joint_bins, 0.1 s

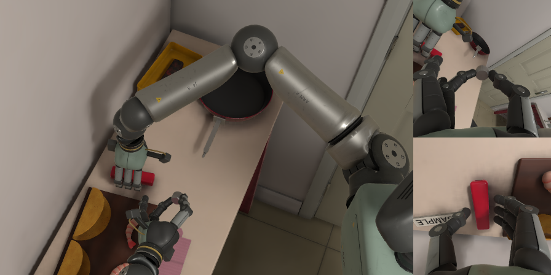R joints -63 141 41 84 -61 23 51, 595 -361 894, 0 0 -100, 15 99 0, 44, tips 0 -32 145, 23 29 147, 0 30 147, -23 30 147. L joints 52 3 -39 77 -75 11 167, 484 -219 1027, -31 -92 -23, -76 9 65, 21, tips 0 20 144, 23 -78 145, 0 -18 146, -23 -78 145. Torso joints 694. Base. Camera 487 479 2426, -4 -53 -85, -100 -3 7

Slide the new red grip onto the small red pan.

126 128 128 128 129 127 128 89 128 128 128 128 128 128 128 128 128 128 128 128 128 128 128 128 128 128 128 13 128 128 128 128 128 128 128 128 128 128 128 128 128 128 128 128
